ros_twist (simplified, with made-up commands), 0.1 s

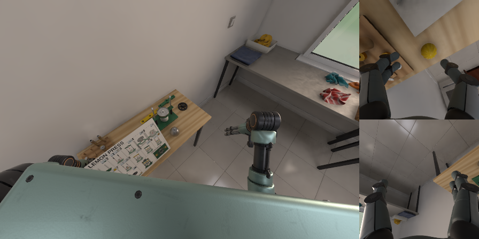R 437 -283 313, 27 -11 -96, 1 99 -12, 126, tips 0 -75 146, 12 74 147, -12 74 147. L 180 561 88, 1 0 -100, -98 -22 -1, 85, tips 0 54 146, 12 -48 147, -12 -48 147. Base. Camera 121 10 892, 53 6 -85, 12 -99 0

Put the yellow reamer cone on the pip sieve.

right_twist: {linear: {x: -0.006, y: 0.000, z: 0.002}, angular: {x: 0.00, y: 0.00, z: 0.00}}
right_gripper: {position: 0.126}
right_thumb: {thumb_x: 0.000, thumb_y: 0.000, thumb_z: 0.000}
right_index: {index_x: 0.000, index_y: 0.000, index_z: 0.000}
right_middle: {middle_x: 0.000, middle_y: 0.000, middle_z: 0.000}
left_twist: {linear: {x: -0.097, y: -0.019, z: -0.078}, angular: {x: 0.00, y: 0.00, z: 0.00}}
left_gripper: {position: 0.075}
left_thumb: {thumb_x: 0.000, thumb_y: -0.020, thumb_z: -0.001}
left_index: {index_x: 0.000, index_y: 0.013, index_z: -0.001}
left_middle: {middle_x: 0.000, middle_y: 0.011, middle_z: -0.001}
cmd_vel: {linear: {x: 0.000, y: 0.000}, angular: {z: 0.00}}
